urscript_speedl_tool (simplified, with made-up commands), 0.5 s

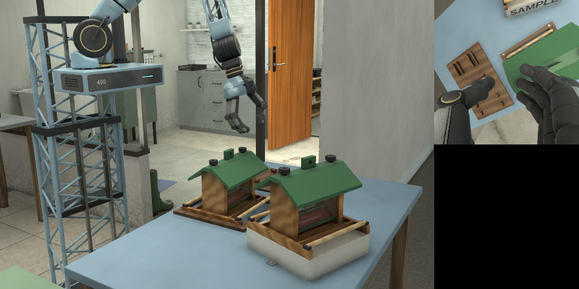R 110 327 1533, 28 95 -16, -91 21 -37, 43, tips 0 -34 176, 30 32 178, 0 32 178, -30 32 178. Base. Camera 609, -1 25 97, 100 3 0

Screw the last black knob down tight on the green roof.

speedl(in_tool([0.016, -0.020, -0.015, 0.16, 0.07, -0.16]), a=5)
rq_move(183)
set_thumb([0.000, 0.000, 0.000])
set_index([0.000, 0.000, 0.000])
set_middle([0.000, 0.000, 0.000])
set_ring([0.000, 0.000, 0.000])
set_base([0.000, 0.000, 0.000])
